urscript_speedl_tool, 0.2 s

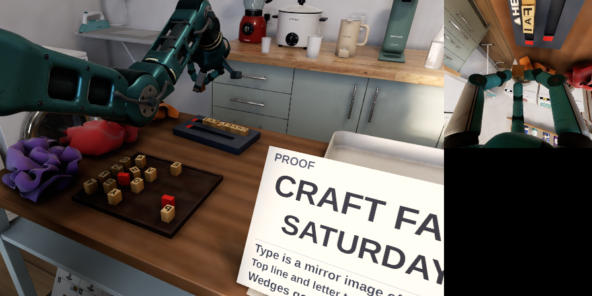R -61 259 883, -29 80 53, -91 -5 -42, 19, tips 0 -20 152, 18 10 152, -11 7 150. Base. Camera 406, 1 47 88, 100 -2 0

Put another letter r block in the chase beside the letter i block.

speedl(in_tool([0.060, -0.005, 0.079, 0.00, 0.00, 0.00]), a=5)
rq_move(247)
set_thumb([0.000, 0.000, 0.000])
set_index([0.000, 0.000, 0.000])
set_middle([0.000, 0.000, 0.000])
set_base([0.000, 0.000, 0.00])
